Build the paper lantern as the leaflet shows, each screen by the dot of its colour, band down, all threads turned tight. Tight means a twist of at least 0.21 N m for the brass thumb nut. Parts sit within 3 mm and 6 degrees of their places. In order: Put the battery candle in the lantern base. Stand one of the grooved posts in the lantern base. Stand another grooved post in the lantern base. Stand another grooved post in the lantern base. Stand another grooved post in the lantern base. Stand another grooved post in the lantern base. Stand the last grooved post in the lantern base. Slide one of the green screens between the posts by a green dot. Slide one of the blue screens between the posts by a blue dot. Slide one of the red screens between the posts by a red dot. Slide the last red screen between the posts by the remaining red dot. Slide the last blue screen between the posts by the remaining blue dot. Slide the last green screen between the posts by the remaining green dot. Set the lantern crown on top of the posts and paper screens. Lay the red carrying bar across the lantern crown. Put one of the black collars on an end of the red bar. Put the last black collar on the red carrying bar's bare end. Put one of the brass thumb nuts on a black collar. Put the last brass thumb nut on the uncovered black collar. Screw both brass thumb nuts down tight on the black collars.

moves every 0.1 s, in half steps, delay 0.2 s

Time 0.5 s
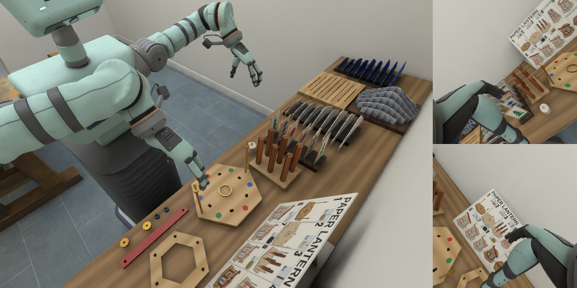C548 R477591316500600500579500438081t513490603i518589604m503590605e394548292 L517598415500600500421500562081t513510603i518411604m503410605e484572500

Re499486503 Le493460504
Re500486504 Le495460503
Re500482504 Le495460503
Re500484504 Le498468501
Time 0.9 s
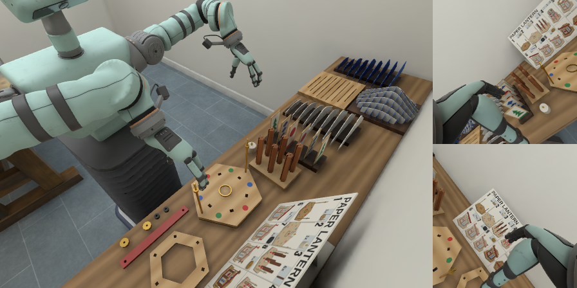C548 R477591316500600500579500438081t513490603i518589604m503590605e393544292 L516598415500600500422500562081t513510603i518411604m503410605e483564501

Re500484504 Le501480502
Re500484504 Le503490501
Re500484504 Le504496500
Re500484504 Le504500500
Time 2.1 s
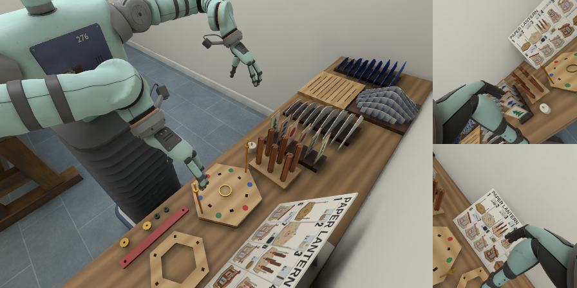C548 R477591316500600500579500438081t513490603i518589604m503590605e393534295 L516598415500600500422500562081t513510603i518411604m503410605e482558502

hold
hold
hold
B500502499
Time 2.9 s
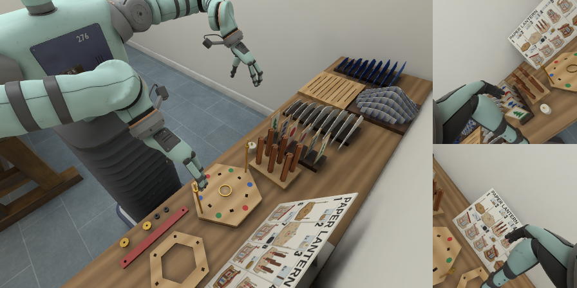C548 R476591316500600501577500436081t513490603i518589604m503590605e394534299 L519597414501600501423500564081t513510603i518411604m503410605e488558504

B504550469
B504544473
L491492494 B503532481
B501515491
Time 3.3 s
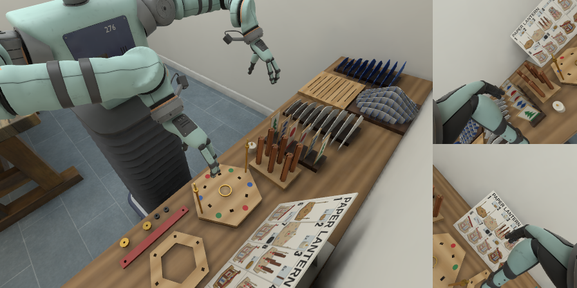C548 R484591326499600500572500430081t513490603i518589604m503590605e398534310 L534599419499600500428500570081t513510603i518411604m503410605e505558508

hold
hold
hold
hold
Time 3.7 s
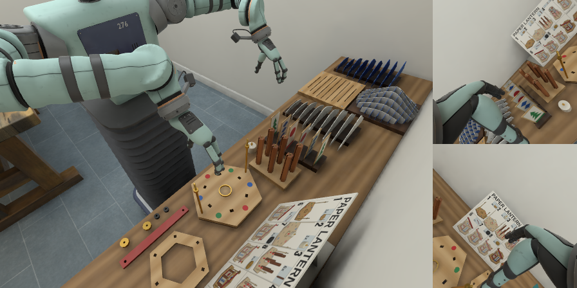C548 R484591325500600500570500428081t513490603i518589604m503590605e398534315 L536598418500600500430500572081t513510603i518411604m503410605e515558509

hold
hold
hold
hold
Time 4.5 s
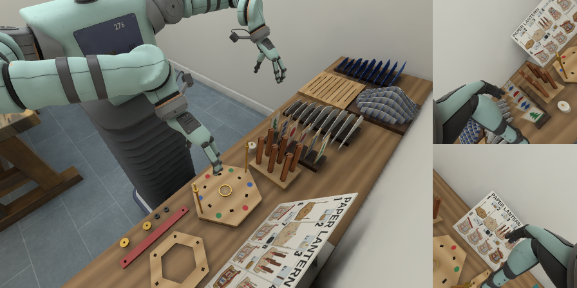C548 R485591326500600500570500429081t513490603i518589604m503590605e399534315 L537598418500600500430500572081t513510603i518411604m503410605e514558510

R499508518516504498500
R496514528526506498500e500514497
R495516536535508496500e496516495
R497514548546510494500e495524494
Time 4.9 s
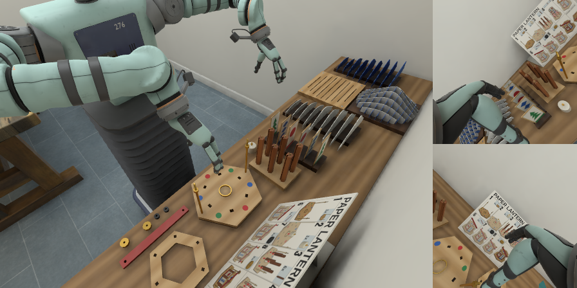C548 R485593330501599512568508427081t513490603i518589604m503590605e399536315 L537598419500600500430500571081t513510603i518411604m503410605e514558510

R498510560555512493500e491530492
R498502570562514492500e488530491
R500492578571516493500e488536491
R502476584581520493500e485542491
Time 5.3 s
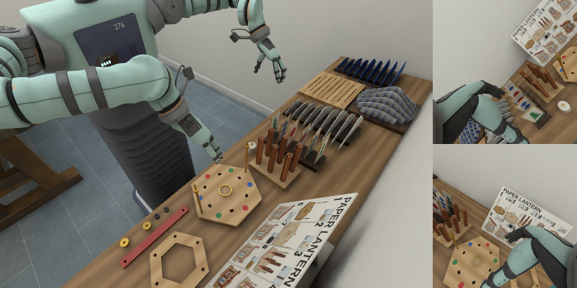C548 R486595342507590543563530428081t513490603i518589604m503590605e398540313 L537598419500600500430500572081t513510603i518411604m503410605e514558510

R505458582589524494500e480544490
R507440571595530495500e481546492
R509422557603534499500e477550493
R513406536610538501500e475552494
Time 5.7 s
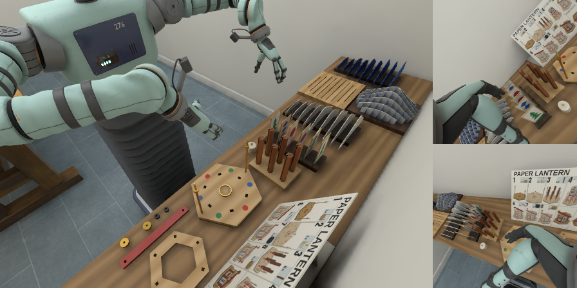C548 R488586363524540588553571453081t513490603i518589604m503590605e394550311 L537598419500600500430500571081t513510603i518411604m503410605e514558510

R513396507615542504500e472554496
R514394476621544509500e468558497
R513398442625544514500e467558500
R510416409629546519500e464560503
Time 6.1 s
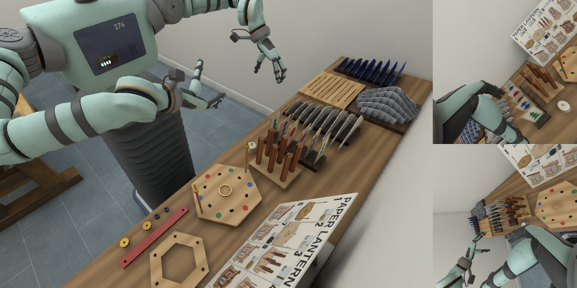C548 R493562365553466578543590510081t513490603i518589604m503590605e387560310 L537598419500600500430500572081t513510603i518411604m503410605e514558510

R505438382632546524500e461560505
R496466364634544525500e458558508
R485498354636540528500
R475532357634536532500
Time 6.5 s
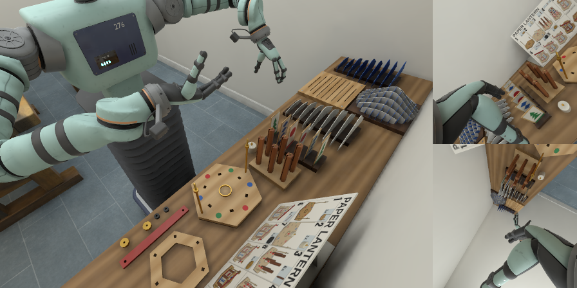C548 R495548343575435513543563565081t513490603i518589604m503590605e381569310 L537598419500600500430500572081t513510603i518411604m503410605e514558510

R465560367633534534500
R452582383630534533500e455550517
R441594399624534535500e456550519
R430596410616536539500e459536516
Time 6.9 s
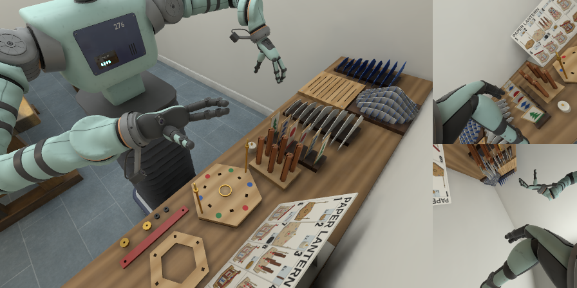C548 R489562307579491439559487579081t513490603i518589604m503590605e368581313 L537598419500600500430500572081t513510603i518411604m503410605e514558510

R419586421599540542500e464524513
R411576438583536545500e469516512
R408564460572530543500e473514511
R406552480563524539500e476510508
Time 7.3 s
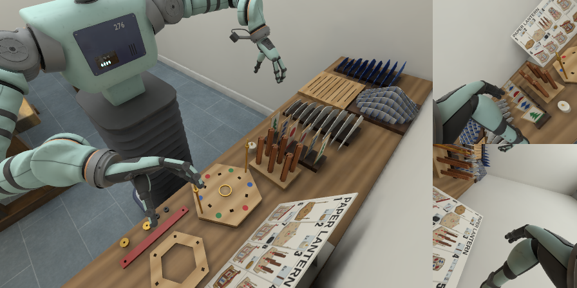C548 R471584290553560441585463538081t513490603i518589604m503590605e360587316 L537598419500600500430500572081t513510603i518411604m503410605e514558510

R408542496557518537500e476508506
R411532506550512535500e479506506
R415522511543508532500e481504508
R421514513536504527500e482502506
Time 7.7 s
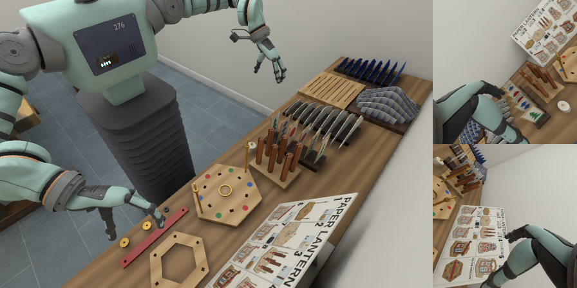C548 R453594288528589465596475514081t513490603i518589604m503590605e355589317 L537598419500600500430500572081t513510603i518411604m503410605e514558510

R428508515531502524500e484502505
R437504514523500520500e487502503
R447500511518498516500e490500503
R456498509515498513500e491500502
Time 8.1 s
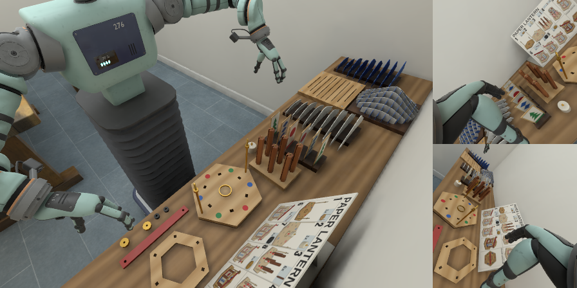C548 R435598292508599491599492507081t513490603i518589604m503590605e350590319 L537598419500600500430500571081t513510603i518411604m503410605e514558510

R465498507511498511500e493498501
R476498506506498508500e497500500
R487496503502500503500
R494496502501500502500
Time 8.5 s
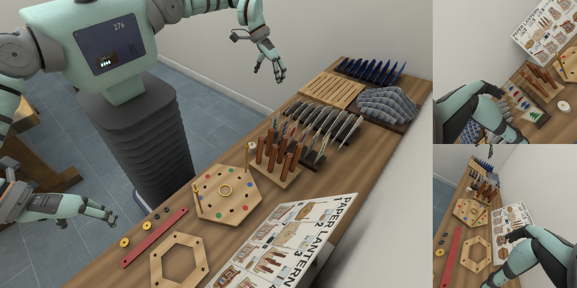C548 R427598294501600500600499508081t513490603i518589604m503590605e348590320 L537598418500600500430500571081t513510603i518411604m503410605e514558510

hold
hold
hold
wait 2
R498494504
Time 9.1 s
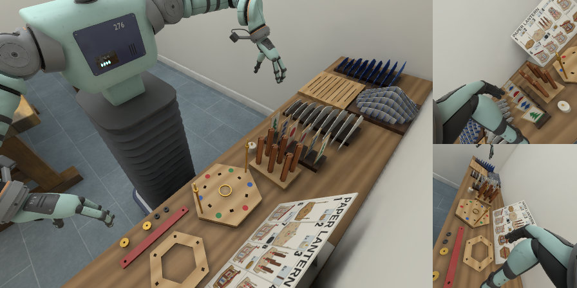C548 R427598294500600500600500508081t513490603i518589604m503590605e348590320 L537598418500600500430500571081t513510603i518411604m503410605e514558510

hold
hold
L497502500500502500500m500501500
L491526489500510500500t500494501i500506501m500506500
L484554479500522500500t500489501i500511501m500512500
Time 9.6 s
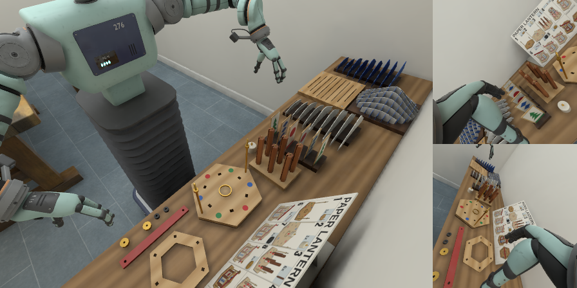C548 R427598294500600500600500508081t513490603i518589604m503590605e348589320 L537598418500600500430500572081t513510603i518411604m503411605e514558510

L479576470500530500500t500488501i500512501m500512500
L477588464500534500500t500488500i500511500m500512500
L475592464499536498500t500491501i500505501m500502500
L473594462499536498500t500499500i500500499m500501500
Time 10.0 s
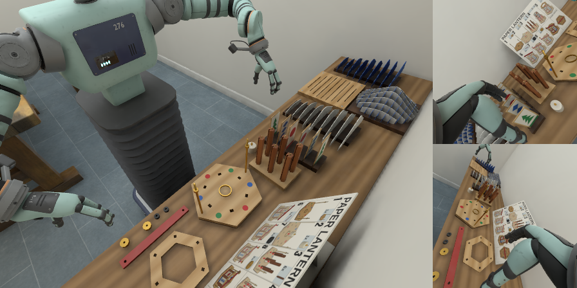C548 R427598294500600500600500508081t513490603i518589604m503590605e348589320 L534612413500600501444499583064t513499605i518423606m504422605e514573505

L473594462500536500500t500499500i500499500m500501500
L475592464500536500500t500486499i500508500m500506500e485568464
L475592464498536501500t500501500i500502500m500502500
L475590464498536501500t500496500i500504500m500503500
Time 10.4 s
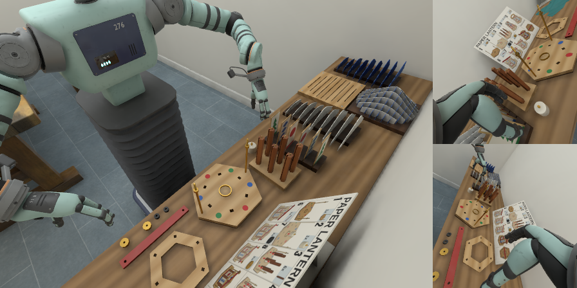C548 R427598294500600500600500508081t513490603i518589604m503590605e348589319 L528633405500600501469499595056t513494605i518426606m504426605e511588498

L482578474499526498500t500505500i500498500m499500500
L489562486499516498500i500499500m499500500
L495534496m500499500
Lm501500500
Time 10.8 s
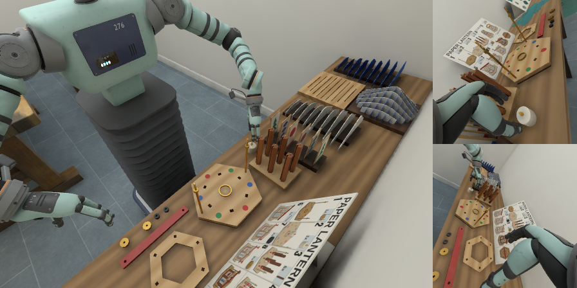C548 R427598294500600500600500508081t513490603i518589604m503590605e348589319 L524652398499600500491500600049t513491605i518429606m503429605e509598491

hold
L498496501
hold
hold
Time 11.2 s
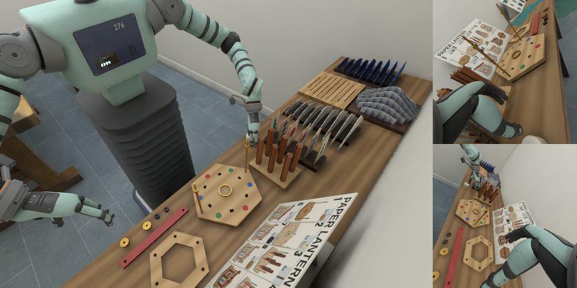C548 R427598294500600500600500508081t513490603i518589604m503590605e348589319 L524655397500600500492500600051t513492605i518429606m504428605e508598491

L500492523
L503486546
L504482563
L503484569
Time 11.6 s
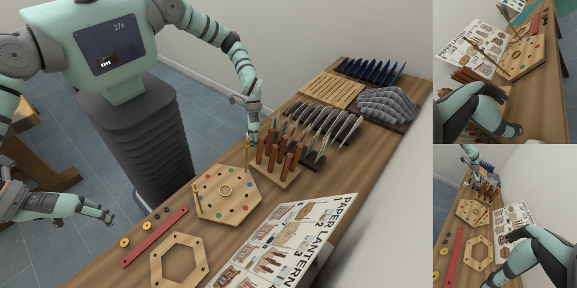C548 R427598294500600500600500508081t513490603i518589604m503590605e348589319 L524654400500600500492500600051t513492605i518429606m504428605e508596495

L502500552502500499500
L501516527
L501514512
L500504503
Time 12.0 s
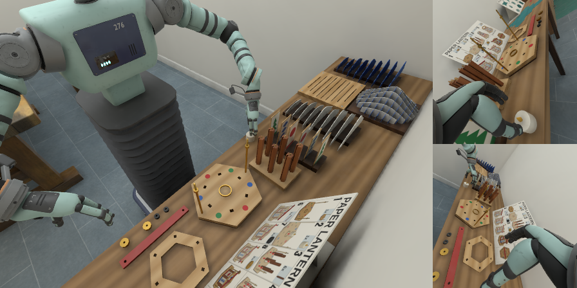C548 R427598295500600500600500508081t513490603i518589604m503590605e348589319 L525653412500600500492500600051t513492605i518429606m504428605e507591504

hold
hold
hold
hold
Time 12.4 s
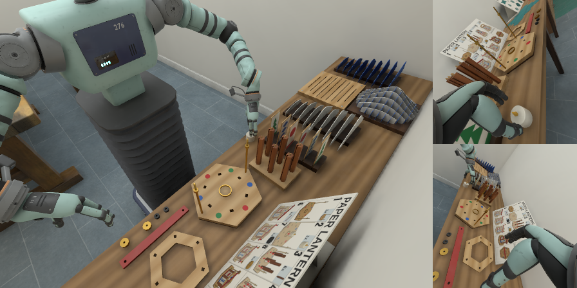C548 R427598294500600500600500508081t513490603i518589604m503590605e348589319 L525655413500600501492499600051t513492605i518429606m504428605e506592504

L500496503
L500494503
hold
hold
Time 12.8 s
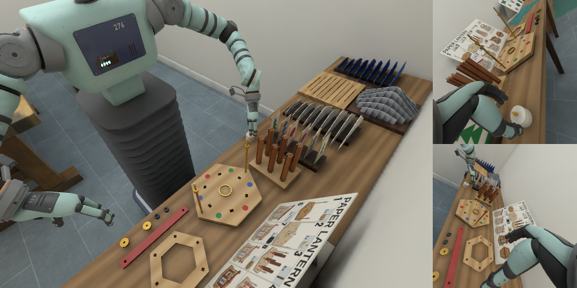C548 R427598294500600500600500508081t513490603i518589604m503590605e348589319 L525655413500600501492499600051t513492605i518429606m504428605e506591504

hold
L498514501
L498530501498500501500
L498534501
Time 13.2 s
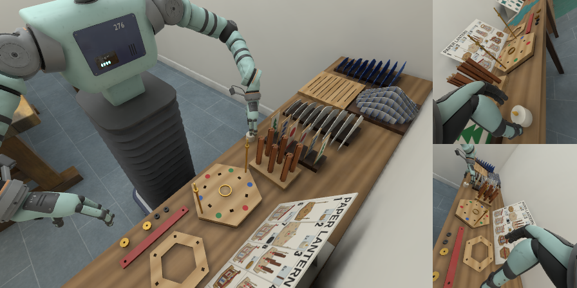C548 R427598294500600500600500508081t513490603i518589604m503590605e348589319 L525656413500600501492499600051t513492605i518429606m504428605e506592504

L498530501
L498528501
L497524500
L498514501
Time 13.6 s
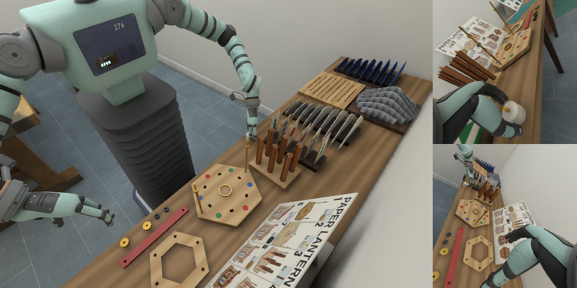C548 R427598294500600500600500508081t513490603i518589604m503590605e348589319 L525663413500600500492500600051t513492605i518429606m504428605e504596502

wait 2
Lt500499500i500501500m500503500
Lt500497500i500504500m500505500
Lm500505500
Lt500497500i500504500m500505500
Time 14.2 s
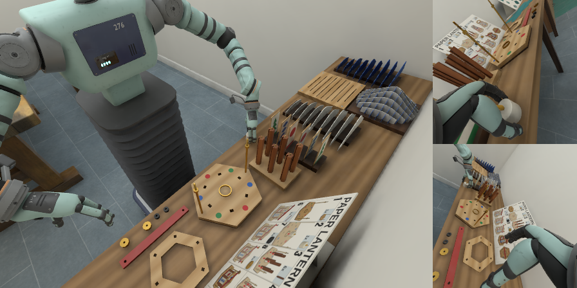C548 R427598294500600500600500508081t513490603i518589604m503590605e348589319 L525666413500600500492500600050t513492605i518429606m504430605e504597502

Lt500496500i500505500m500505500
Li500505500m500505500
Lt500496500i500506500m500505500
Lt500496500i500506500m500505500
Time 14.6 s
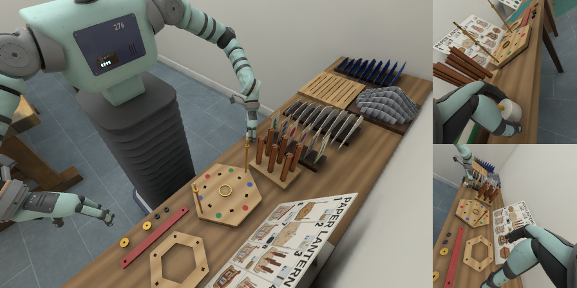C548 R427598294500600500600500508081t513490603i518589604m503590605e348589319 L525666413500600500492500600042t513489605i518434606m504435605e504597502

Lt500496500i500507500m500505500
Lt500499500i500502500m500501500
Lt500494499i500503499m500501499
Lt500489498i500505498m500502499
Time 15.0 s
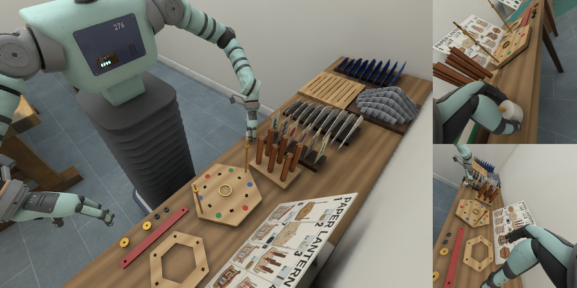C548 R427598294500600500600500508081t513490603i518589604m503590605e348589319 L525666413500600500492500600034t513487605i518440606m504441606e504597502

Lt501487498i500507498m500503499
Lm500504499
Lt501488498i499509499m500505499
Lt500491499i499506499m500504499
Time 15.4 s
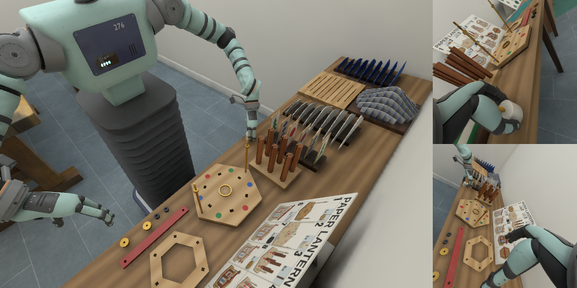C548 R427598294500600500600500508081t513490603i518589604m503590605e348589319 L525666413500600500492500600032t513485605i518440605m504440605e504597502

hold
L497494500
L490480490
L480468478500498500500e497506492
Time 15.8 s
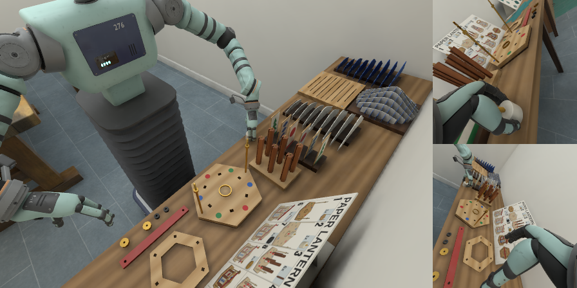C548 R427598294500600500600500508081t513490603i518589604m503590605e348589319 L525665413500600500492500600032t513485605i518441606m504441605e504597502

L460470455500496500500e490526477
L441478434500494500500
L436482421500494500500
L438482414499494498500
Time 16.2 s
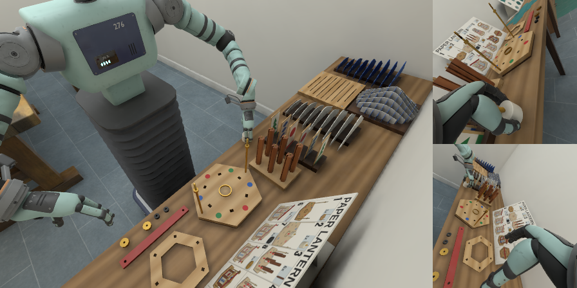C548 R427598295500600500600500508081t513490603i518589604m503590605e348589320 L517660404500600500490500599032t513486605i517441606m504441605e502602497

L444482412499492498500
L450482412500492500500
L456482408500494500500
L462482405500494500500
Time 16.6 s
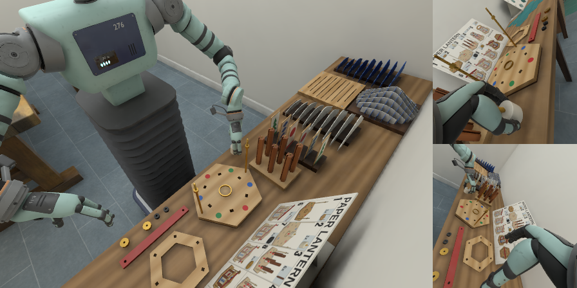C548 R427598294500600500600500508081t513490603i518589604m503590605e348589320 L504657384500600500484500599032t513486605i517441606m504441605e499611480

L466482405500494500500t501489498i500507499
L472484402499492498500t501488498m500504499
L479482402497492500500t501487498i500508498
L484486408497494500500
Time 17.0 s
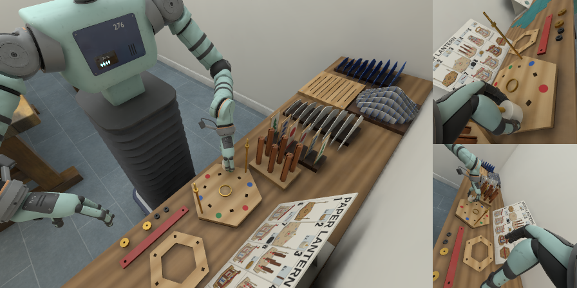C548 R427598294500600500600500508081t513490603i518589604m503590605e348589320 L497654362500600501479499598032t513485605i518440606m504441605e495615458

L491506436
L496522465499498498500m500505499
L499516488
hold
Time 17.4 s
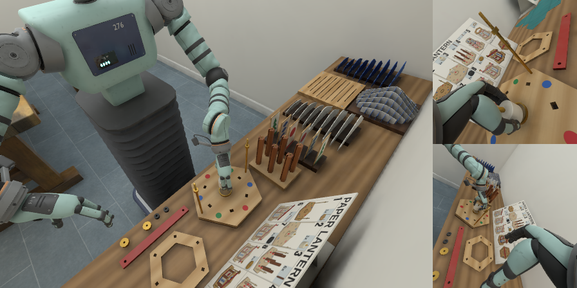C548 R426598294500600500600500508081t513490603i518589604m503590605e348589320 L495655347500600501476499597032t513485605i518441605m503441605e492613444

Lt501491499i499506499m500503499
hold
hold
hold
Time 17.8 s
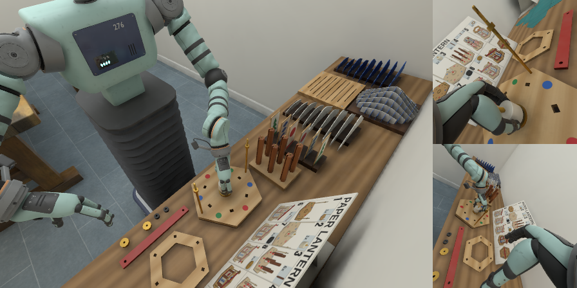C548 R426598294500600500600500508081t513490603i518589604m503590605e348589320 L495656347501600500476500597032t513486605i517441606m503441606e491613443

L502498503
hold
hold
hold
L502502499501500502500
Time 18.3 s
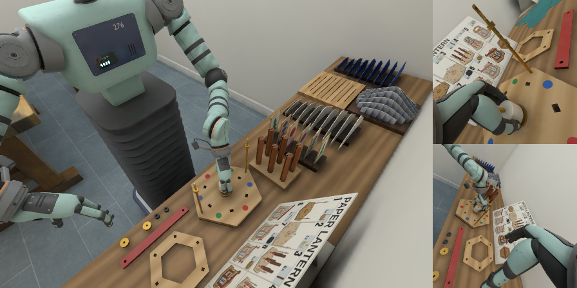C548 R426598294500600500600500508081t513490603i518589604m503590605e348589320 L495656347501600500476500597032t513486605i517441606m503441605e492613443

L502506496
L500506497
L501504502
L501506502500500500500t499490498i500506499
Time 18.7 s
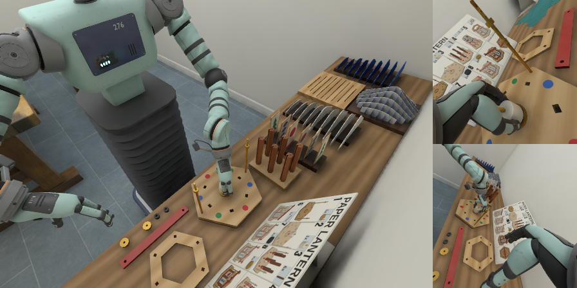C548 R426598294500600500600500508081t513490603i518589604m503590605e348589320 L495658346500600501476499597032t513486605i517441606m503441605e491613442

L500508503
L500504503
hold
Lt501490499m501504499
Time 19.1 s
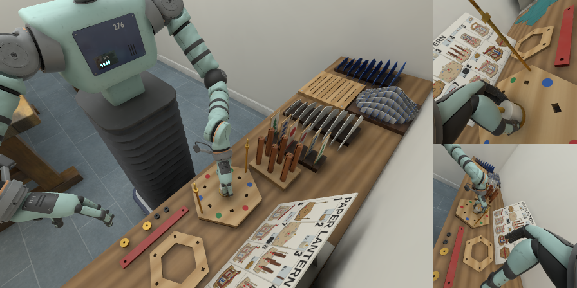C548 R426598294500600500600500508081t513490603i518589604m503590605e348589320 L495659346500600501476499597032t512485604i518440606m503440606e491613442

Lt501489498i500508498m501505498
L500500503t501488498
L500504503499500496500
L498506504497500492500t501491499i500506499m500503499
L498504504t500497500i500502500m500501500
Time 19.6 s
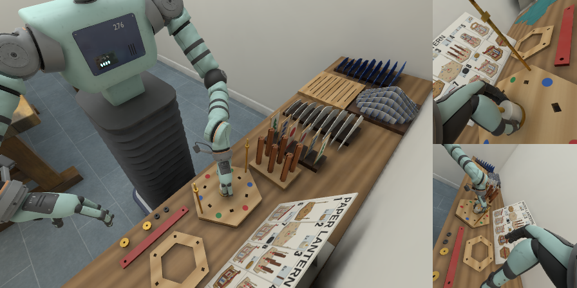C548 R426598294500600500600500508081t513490603i518589604m503590605e348589320 L495660346500600501476499597032t512485604i518441605m504441605e491613442

Lt500501500i500499500m500499500
Lt500501500i500498500m500499500
Lt500502500i500498500m500498500
Lt500502500i500498500m500497500
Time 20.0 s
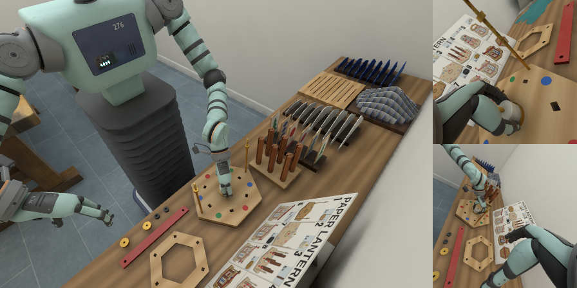C548 R426598294500600500600500508081t513490603i518589604m503590605e348589320 L495661346503600500476501597034t512487605i518440606m504440605e490614442

L500498503t500505500i500493500m500493500
Li500493500m500493500
Lt501501500
hold
